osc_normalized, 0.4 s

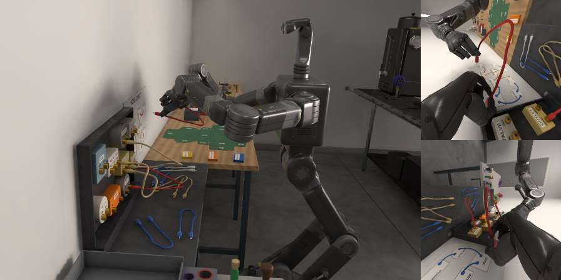R 503 -57 1153, 66 28 -70, -40 92 0, 0, tips 17 37 106, 19 55 108, 7 45 62, -10 43 56, -22 42 51. L 548 103 1153, 71 -8 -70, 13 99 1, 0, tips 17 -38 106, 19 -56 109, 7 -45 62, -10 -43 56, -22 -42 51. Base. Camera 316 1560 1513, 2 -96 -29, -100 -3 4

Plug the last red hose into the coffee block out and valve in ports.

[0.077, 0.040, -0.051, 0.000, 0.001, -0.008, 1.00, 0.000, 0.000, 0.000, 0.000, 0.000, 0.000, 0.000, 0.000, 0.000, 0.000, 0.000, 0.000, 0.000, 0.000, 0.000, -0.030, 0.021, -0.107, 0.009, -0.001, 0.001, 0.99, 0.000, 0.000, 0.000, 0.000, 0.000, 0.000, 0.000, 0.000, 0.000, 0.000, 0.000, 0.000, 0.000, 0.000, 0.000, 0.000, -0.002, 0.000]
